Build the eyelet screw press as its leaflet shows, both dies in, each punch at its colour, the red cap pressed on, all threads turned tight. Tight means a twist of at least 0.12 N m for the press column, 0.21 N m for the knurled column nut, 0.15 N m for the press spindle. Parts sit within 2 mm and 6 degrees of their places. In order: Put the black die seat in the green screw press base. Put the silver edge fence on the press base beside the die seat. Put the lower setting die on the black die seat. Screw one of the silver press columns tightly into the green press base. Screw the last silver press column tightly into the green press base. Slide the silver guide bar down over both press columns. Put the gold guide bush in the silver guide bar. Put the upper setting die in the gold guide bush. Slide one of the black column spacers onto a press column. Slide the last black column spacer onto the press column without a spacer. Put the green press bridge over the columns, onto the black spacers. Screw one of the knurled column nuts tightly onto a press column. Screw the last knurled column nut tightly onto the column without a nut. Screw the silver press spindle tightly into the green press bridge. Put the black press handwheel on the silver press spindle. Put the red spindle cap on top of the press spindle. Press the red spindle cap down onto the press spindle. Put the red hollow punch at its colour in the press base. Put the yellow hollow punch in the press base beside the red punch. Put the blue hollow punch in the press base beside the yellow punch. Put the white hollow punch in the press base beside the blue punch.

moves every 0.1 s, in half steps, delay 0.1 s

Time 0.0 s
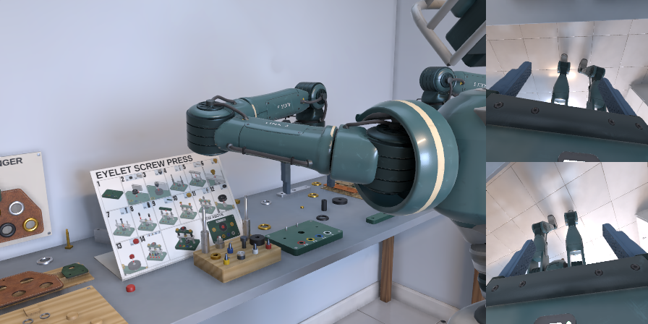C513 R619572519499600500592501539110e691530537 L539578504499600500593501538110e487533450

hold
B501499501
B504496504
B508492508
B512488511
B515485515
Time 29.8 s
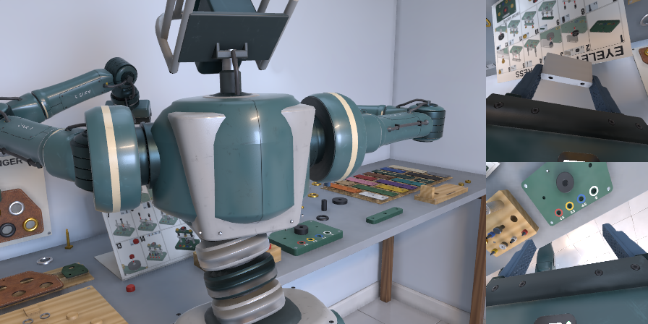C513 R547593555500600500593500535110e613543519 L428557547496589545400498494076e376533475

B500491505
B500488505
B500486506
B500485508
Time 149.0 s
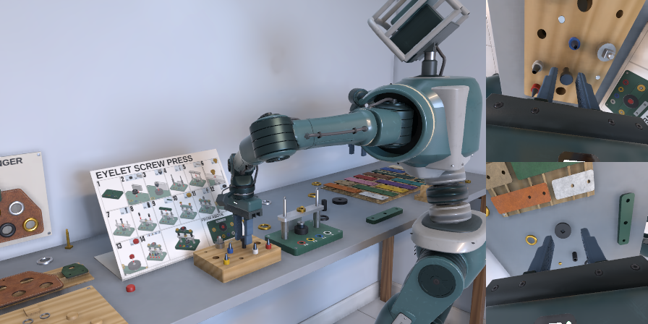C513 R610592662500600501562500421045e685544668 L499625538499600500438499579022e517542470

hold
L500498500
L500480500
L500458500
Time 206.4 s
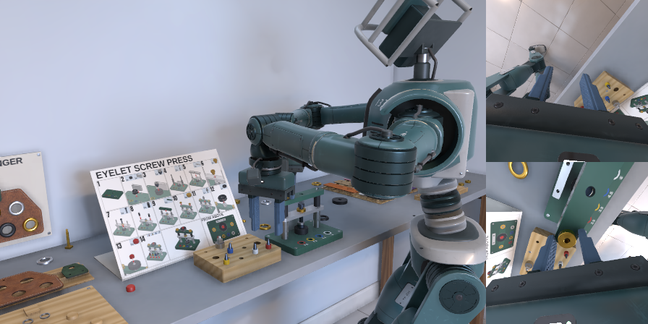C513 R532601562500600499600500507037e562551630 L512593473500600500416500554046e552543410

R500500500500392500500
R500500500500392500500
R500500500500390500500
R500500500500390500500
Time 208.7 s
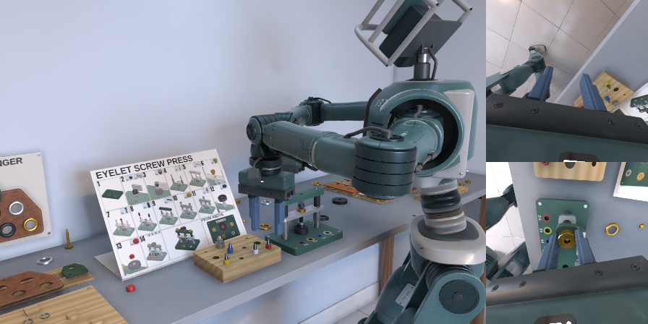C513 R532601562500600499419501559027e562548631 L512593473500600500416500554046e552543410

R500500500500508500500
R500500500500546500500
R500500500500586500500
R500500500500606500500
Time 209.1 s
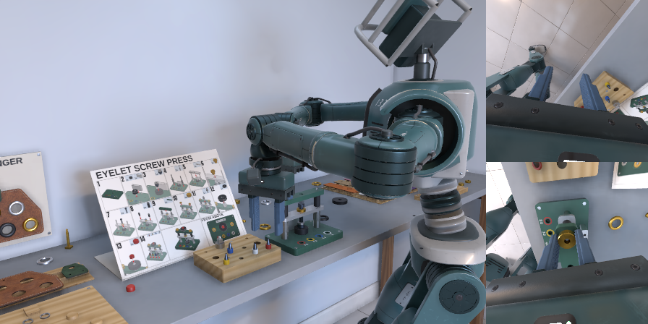C513 R532601562500600499452501588027e562548631 L512593473500600500416500554046e552543410

R500500500501608501500
R500500500501608501500
R500500500500610500500
R500500500500610500500
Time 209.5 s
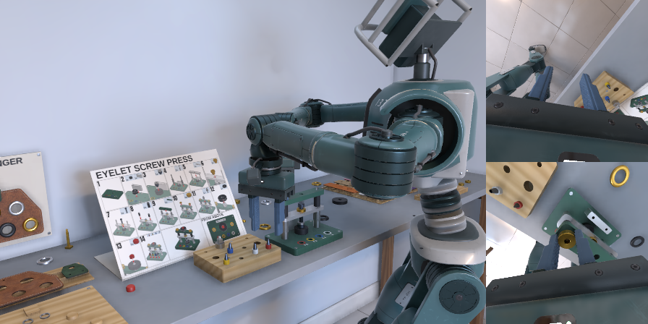C513 R532601562500600499522501598027e562550631 L512593473500600500416500554046e552543410

R500500500500608500500
R500500500500608500500
R500500500500610500500
R500500500500610500500
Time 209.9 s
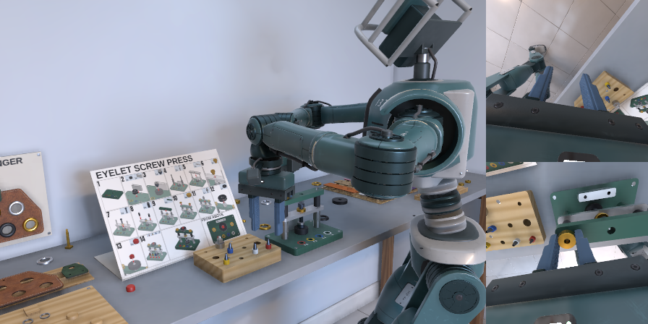C513 R532601562500600499586501551027e562551631 L512593473500600500416500554046e552543410

R500500500500610500500e500498500
R500500500500608500500
R500500500501610499500
R499500499501610499500
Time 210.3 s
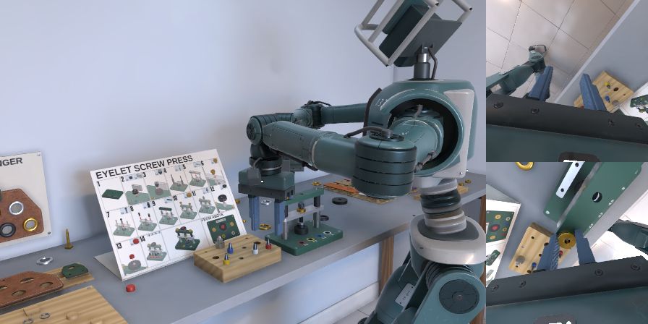C513 R532601562500600499596500471027e562552631 L512593473500600500416500554046e552543410

R499500499501610501500
R499500499501608501500
R499500499500608500500
R499500499501610501500
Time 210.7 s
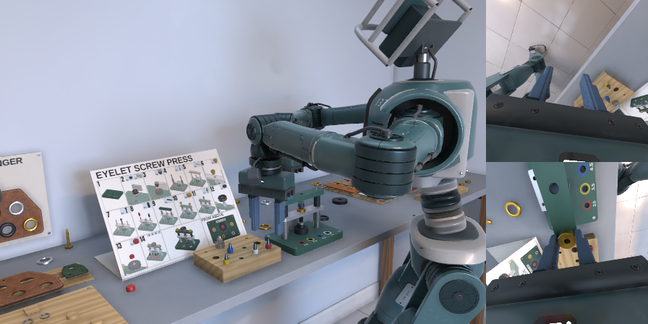C513 R532601562500600499544499410027e562554630 L512593473500600500416500554046e552543410

R499500499501610501500
R499500499501608501500
R500500500501608501500
R500500500501608501500
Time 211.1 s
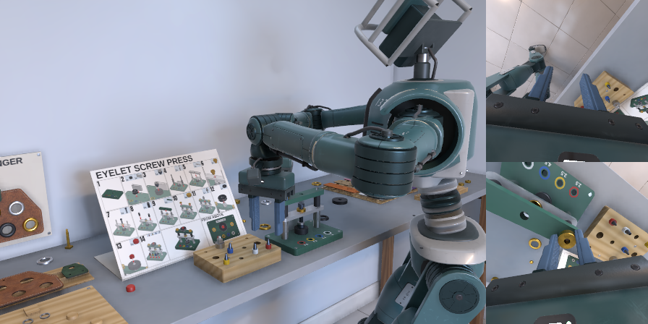C513 R532601562500600499464499407027e562556630 L512593473500600500416500554046e552543410

R500500500500610500500
R500500500500610500500
R500500500500610500500
R500500500500608500500
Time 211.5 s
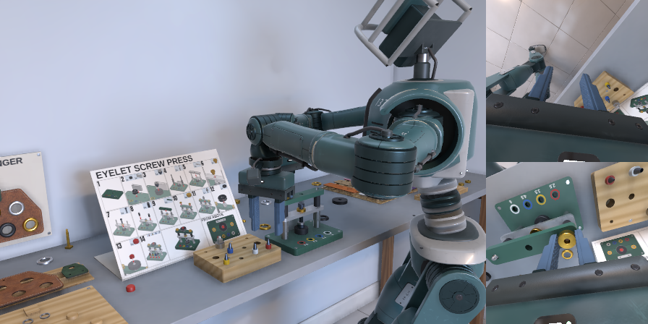C513 R532601562500600499404499472027e563558630 L512593473500600500416500554046e552543410

R500500500500602500500e500506497
R500500500500564500500
R500500500501522499500
R500500500501504499500
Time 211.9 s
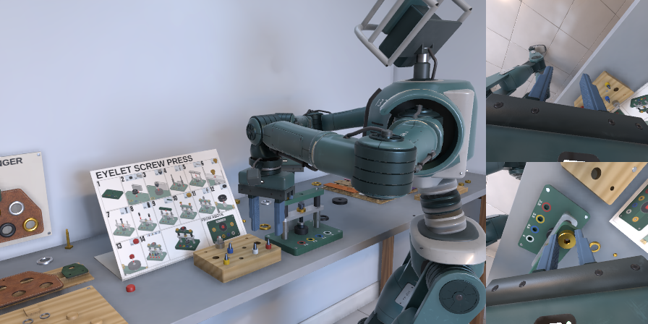C513 R532601562500600499401500511027e563559629 L512593473500600500416500554046e552543410

hold
R500500500500500500500
R500500500500492500510
R500500500500454500500
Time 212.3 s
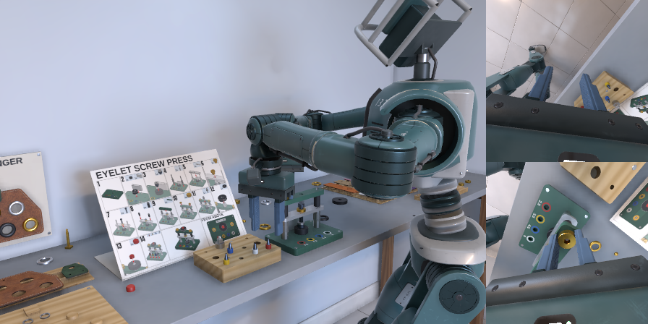C513 R532601562500600499400500504035e563559629 L512593473500600500416500554046e552543410

R500500500500414500500
R500500500500396500500
R500500500499392499500
R500500500499390499500
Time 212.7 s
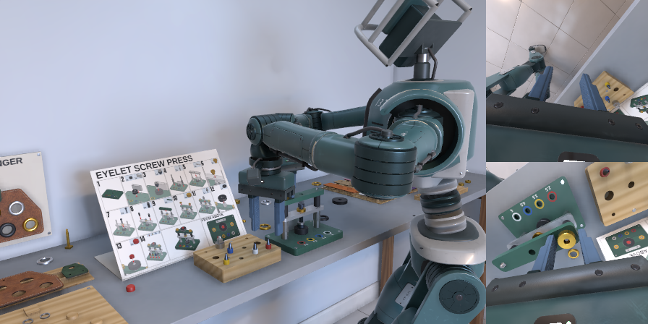C513 R532601562500600499419499441037e562557630 L512593473500600500416500554046e552543410

R500500500500390500500
R500500500500392500500
R500500500500392500500
R500500500500392500500
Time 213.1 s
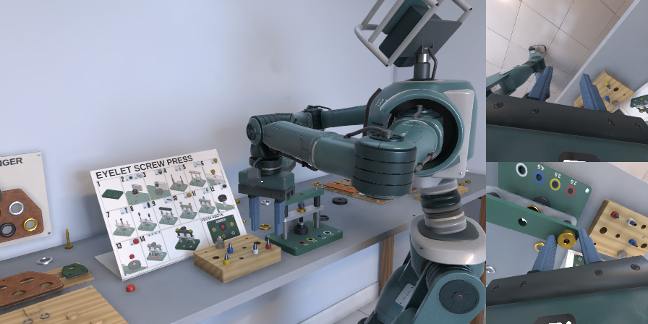C513 R532601562500600500499500400037e562555630 L512593473500600500416500554046e552543410

R500500500499392499500
R500500500499392499500
R500500500500390500500
R500500500500390500500
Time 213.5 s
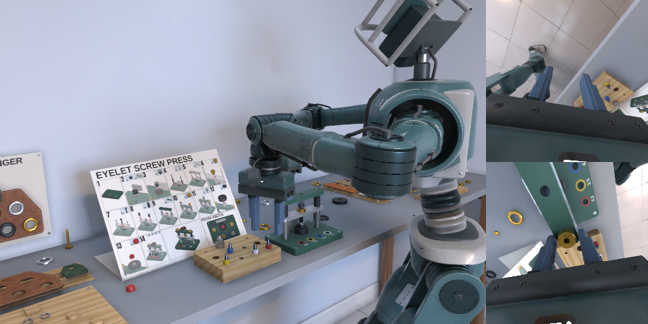C513 R532601562500600499565500424037e562553630 L512593473500600500416500554046e552543410

R500500500499390499500
R500500500499392499500
R500500500500392500500
R500500500499390501500
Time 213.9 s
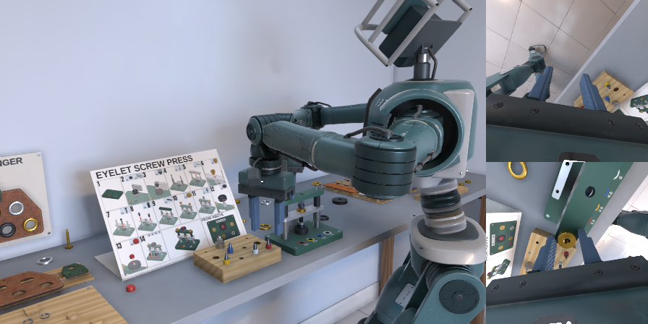C513 R532601562500600499600500506037e562551630 L512593473500600500416500554046e552543410

R500500500499390499500
R500500500500390500500
R500500500500392500500
R500500500500392500500
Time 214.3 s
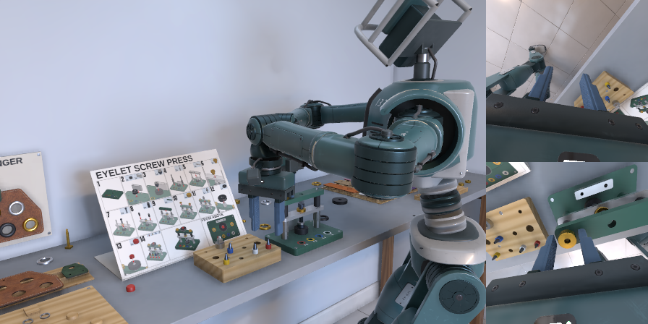C513 R532601562499600499571501571037e562550631 L512593473500600500416500554046e552543410

R500500500500390500500
R500500500500390500500
R500500500500390500500
R500500500500392500500
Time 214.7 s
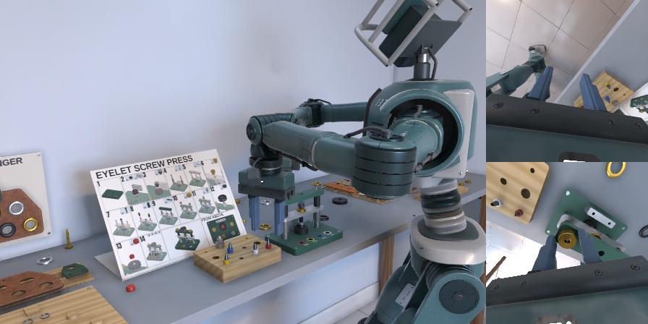C513 R532601562499600499486501599037e562549631 L512593473500600500416500554046e552543410

R500500500501392499500
R499500501501392499500
R500500500500398500500
R500500500500436500500
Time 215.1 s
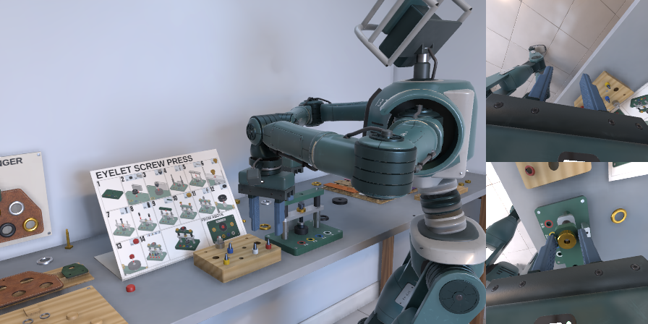C513 R532602562500600499426500567037e562548631 L512593473500600500416500554046e552543410

hold
R500498500500496500500
hold
R500500500
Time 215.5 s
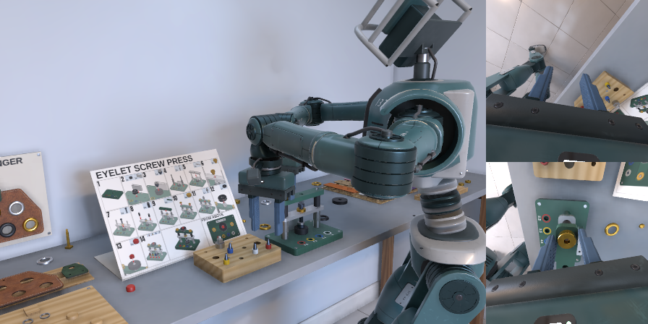C513 R532601562499600499419500559037e562548631 L512593473500600500416500554046e552543410

R500500500500502500463
hold
hold
hold
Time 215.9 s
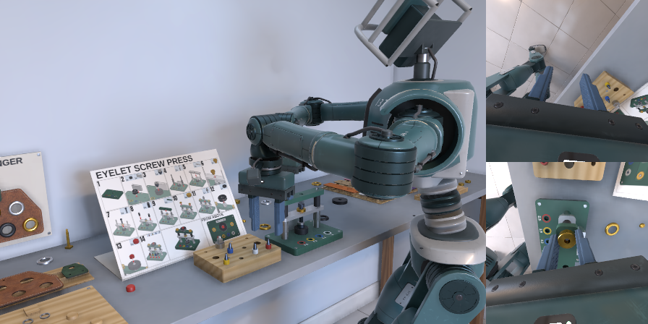C513 R532601562499600499419500559027e562548631 L512593473500600500416500554046e552543410

R500500500500508500500
R500500500500546500500
R500500500500586500500
R500500500500604500500
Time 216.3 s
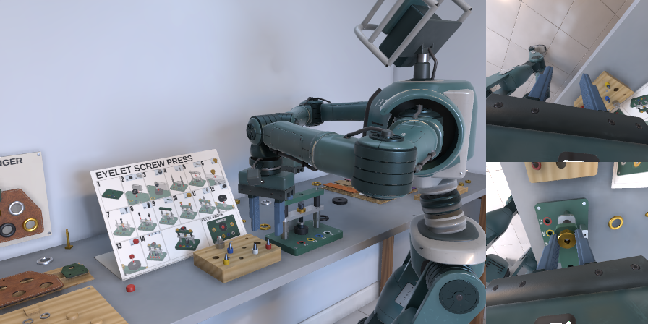C513 R532601562500600499444500583027e562548631 L512593473500600500416500554046e552543410

R500500500500608500500
R500500500500610500500
R500500500500610500500
R500500500500610500500
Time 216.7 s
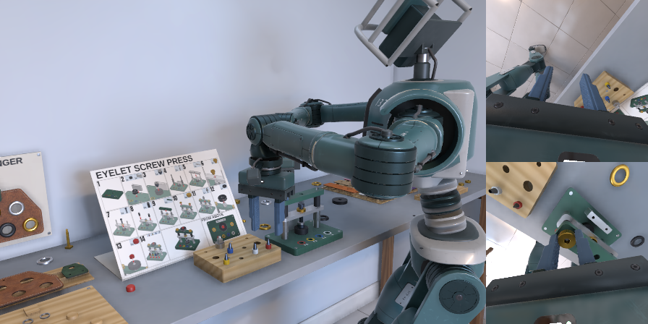C513 R532601562500600499522501598027e562550631 L512593473500600500416500554046e552543410

R500502500500610500500
R500502500501608501500
R500502500501608501500
R500502500500608500500e500500500
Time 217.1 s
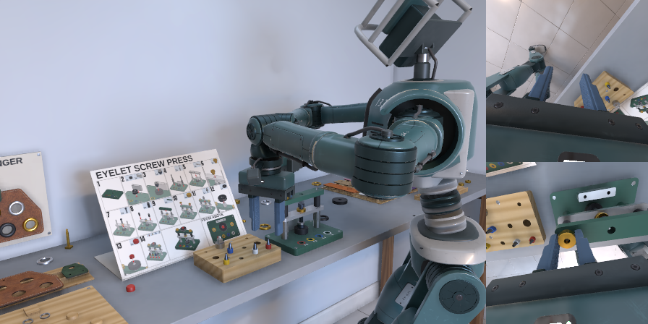C513 R532601562500600499587501550027e562551630 L512593473500600500416500554046e552543410

R500502500500608500500
R500502500500608500500
R500502500500610500500
R500502500500608500500
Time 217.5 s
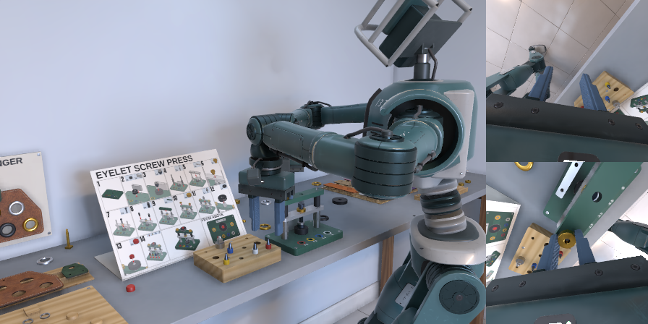C513 R532601562500600499592500461027e562552631 L512593473500600500416500554046e552543410

R500502500501610501500
R500502500501608501500
R500502500500608500500
R500502500500608500500
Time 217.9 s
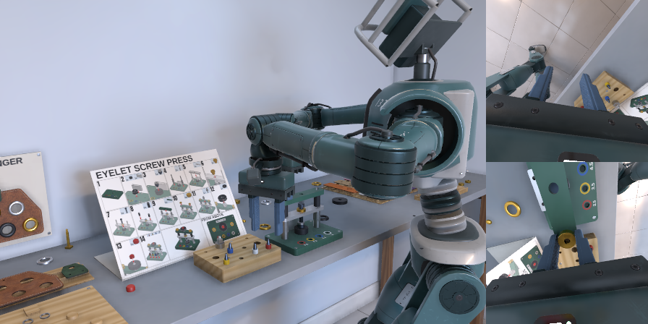C513 R532601562500600499544499410027e562554630 L512593473500600500416500554046e552543410

R500502500500610500500
R500502500501610499500
R500502500501610499500
R500502500501608501500
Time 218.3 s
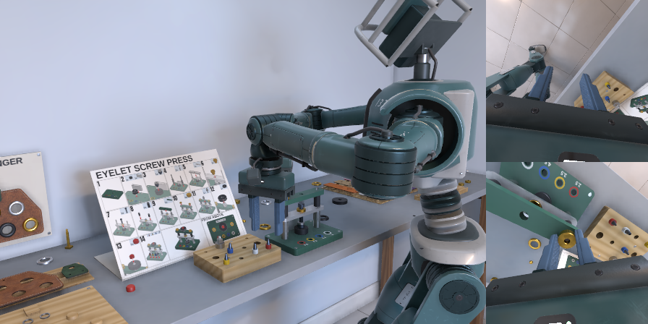C513 R532602562500600498454498411027e562556630 L512593473500600500416500554046e552543410

R500502500501608501500
R500502500501610499500
R500502500501610499500e498504496
R500502500500608500500
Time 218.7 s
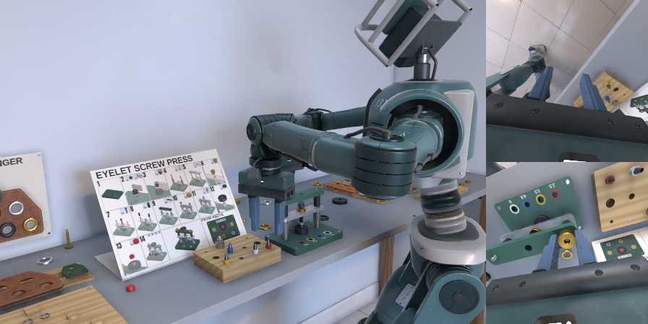C513 R532602562499600499407499464027e563558630 L512593473500600500416500554046e552543410

R500502500500600500500
R500502500500564500500
R500502500500524500500
hold
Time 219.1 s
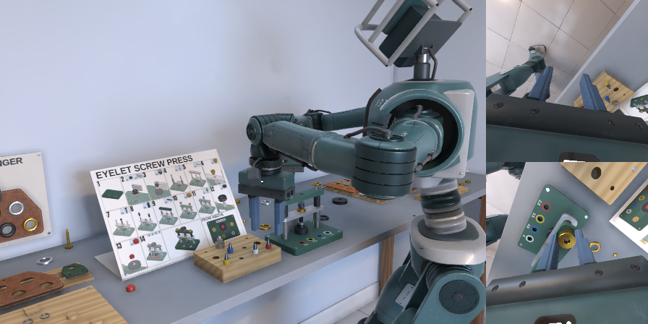C513 R532602562499600499401500511027e563559629 L512593473500600500416500554046e552543410

hold
R500502500500454500510
R500502500500408500500
R500500500500392500500
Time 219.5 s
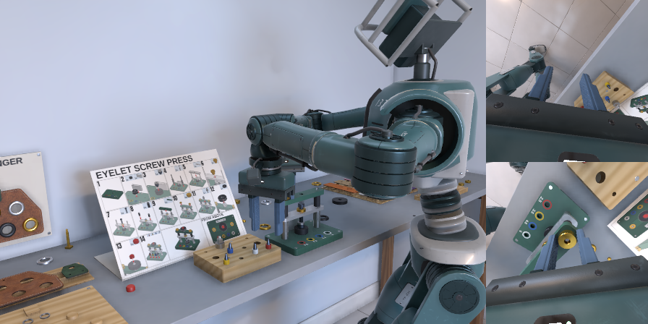C513 R532602562499600499402499478037e563558630 L512593473500600500416500554046e552543410

R500500500500390500500
R500500500500390500500
R500500500500390500500
R500500500500390500500
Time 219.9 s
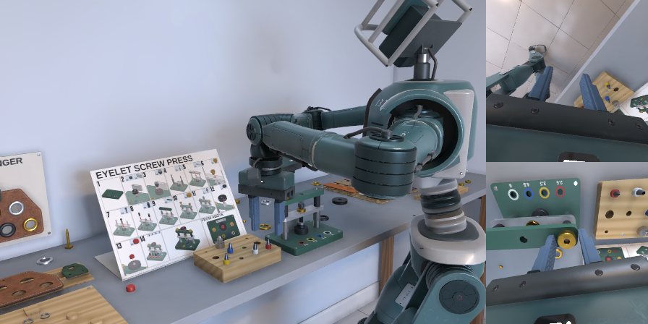C513 R532602562499600499459499409037e562556630 L512593473500600500416500554046e552543410

R500500500499392499500
R500500500500390500500
R500500500500390500500
R500500500500390500500
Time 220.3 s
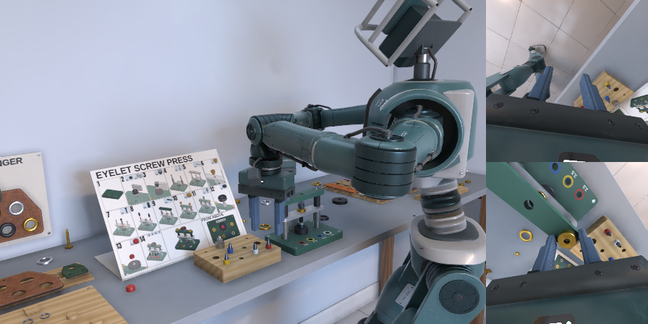C513 R532602562499600499530499405037e562554630 L512593473500600500416500554046e552543410

R500500500500392500500
R500500500500390500500
R500500500500390500500
R500500500500392500500
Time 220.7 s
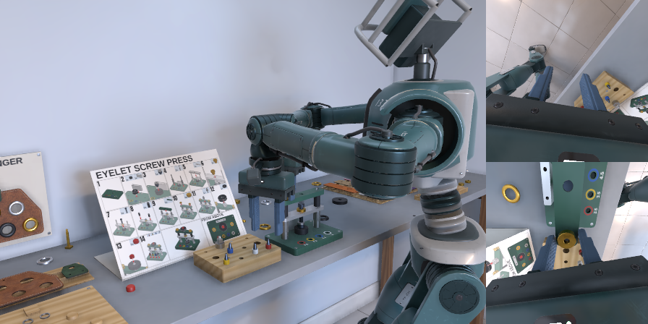C513 R532602562499600499590500457037e562552630 L512593473500600500416500554046e552543410

R500500500499392499500
R500500500499392499500
R499500501500392500500
R500500500500392500500
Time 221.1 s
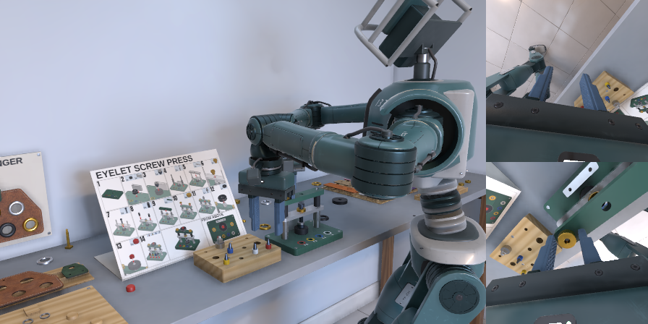C513 R532602562500600499593501536037e562551631 L512593473500600500416500554046e552543410

R500500500500390500500
R500500500500390500500
R500500500500390500500
R500500500500392500500
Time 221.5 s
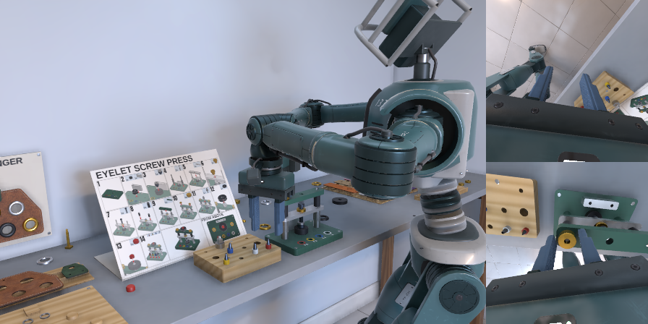C513 R532602562500600499536501593037e562550631 L512593473500600500416500554046e552543410

R500500500500392500500
R500500500500392500500
R500500500500390500500
R500500500500392500500
